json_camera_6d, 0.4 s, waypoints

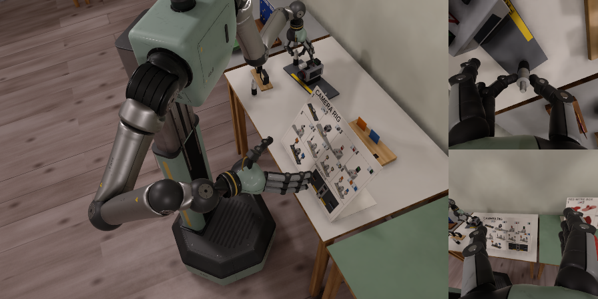R 150 28 936, 85 -32 41, 51 65 -56, 126, tips 0 -75 145, 23 74 147, 0 74 147, -23 74 147. L 347 -464 1836, 13 61 78, -96 -11 25, 16, tips 0 18 144, 23 -78 145, 0 -16 146, -23 -78 145. Base. Camera 2082, -11 -60 -79
{"right": {"position": [0.150, 0.028, 0.936], "rotation": [0.088, -0.690, -0.718, 0.513, 0.649, -0.561], "gripper": 0.126, "thumb": [0.000, -0.075, 0.145], "index": [0.023, 0.074, 0.147], "middle": [0.000, 0.074, 0.147], "ring": [-0.023, 0.074, 0.147]}, "left": {"position": [0.347, -0.464, 1.836], "rotation": [-0.242, 0.785, -0.570, -0.961, -0.114, 0.252], "gripper": 0.016, "thumb": [0.000, 0.018, 0.144], "index": [0.023, -0.078, 0.145], "middle": [0.000, -0.016, 0.146], "ring": [-0.023, -0.078, 0.145]}, "base": [0.000, 0.000, 0.000]}

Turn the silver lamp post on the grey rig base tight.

{"right": {"position": [0.149, 0.028, 0.936], "rotation": [0.087, -0.690, -0.719, 0.513, 0.650, -0.561], "gripper": 0.126, "thumb": [0.000, -0.075, 0.145], "index": [0.023, 0.074, 0.147], "middle": [0.000, 0.074, 0.147], "ring": [-0.023, 0.074, 0.147]}, "left": {"position": [0.347, -0.463, 1.835], "rotation": [-0.094, 0.796, -0.597, -0.986, 0.006, 0.164], "gripper": 0.019, "thumb": [0.000, 0.019, 0.144], "index": [0.023, -0.078, 0.145], "middle": [0.000, -0.017, 0.146], "ring": [-0.023, -0.079, 0.145]}, "base": [0.000, 0.000, 0.000]}
